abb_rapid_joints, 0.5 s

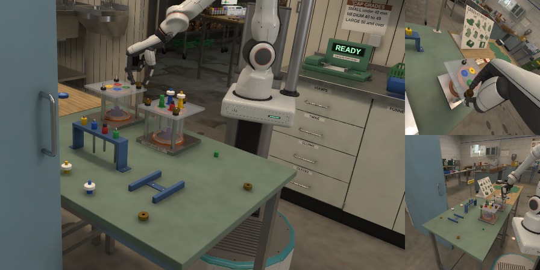R joints 69 -4 136 -36 14 36, 224 -453 176, -1 -1 -100, 18 -98 1, 14, tips 20 41 177, 22 89 179, 10 63 99, -14 58 88, -31 58 79. Torso joints 540. Base. Camera 1745 92 611, -92 -16 -37, -21 97 11
MoveAbsJ [69.4,-3.7,136.3,-35.9,14.4,36.0], vmax, fine, tool0;
g_MoveTo 13.6;
Set_thumb [20.5,41.1,176.9];
Set_index [22.4,88.9,178.6];
Set_middle [9.7,63.1,99.1];
Set_ring [-14.2,58.4,88.3];
Set_little [-30.8,58.2,79.4];
Set_torso [539.6];
Set_base [0.0,0.0,0.0];

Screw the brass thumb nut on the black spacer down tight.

MoveAbsJ [69.3,-3.7,136.3,-36.2,14.5,36.3], vmax, fine, tool0;
g_MoveTo 4.8;
Set_thumb [0.6,48.5,177.0];
Set_index [42.6,82.4,178.7];
Set_middle [9.7,63.0,99.2];
Set_ring [-14.3,58.3,87.5];
Set_little [-30.3,58.2,79.5];
Set_base [-0.1,0.0,0.0];
